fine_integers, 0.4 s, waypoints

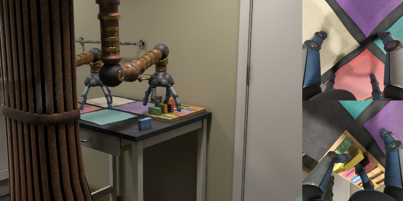R 496 -174 879, 1 -1 -100, 100 -2 1, 16, tips 0 -18 178, 115 0 177, 0 18 178, -116 0 177. L 428 253 843, 0 0 -100, 0 -100 0, 195, tips 0 110 179, 110 0 179, 0 -110 179, -110 0 179. Base. Camera -1085 -1470 1327, 74 64 -20, 65 -76 0
49606,-17400,87856,22316,21973,-14,1602,0,-1790,17751,11522,2,17703,16,1771,17791,-11556,3,17679,42820,25268,84279,31404,-2,-30,19540,0,10978,17881,10985,0,17878,0,-10986,17877,-10983,0,17879,0,0,0

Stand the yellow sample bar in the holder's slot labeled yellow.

49548,-17335,87468,22383,22038,-18,103,0,-323,16880,11595,2,17728,83,-161,16670,-11602,3,17670,42826,25272,84272,31401,1,-16,19540,0,10978,17881,10985,0,17878,0,-10986,17877,-10983,0,17879,-1,0,0
